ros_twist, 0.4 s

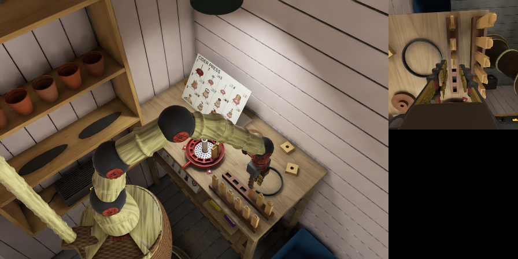R 156 -580 166, 0 2 -100, -57 82 1, 28. Base. Camera -497 -314 1442, 61 -2 -79, -9 -99 -5

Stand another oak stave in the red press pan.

twist: {linear: {x: -0.004, y: 0.004, z: -0.086}, angular: {x: -0.01, y: 0.00, z: 0.02}}
gripper: {position: 0.000}
cmd_vel: {linear: {x: 0.000, y: 0.000}, angular: {z: 0.000}}
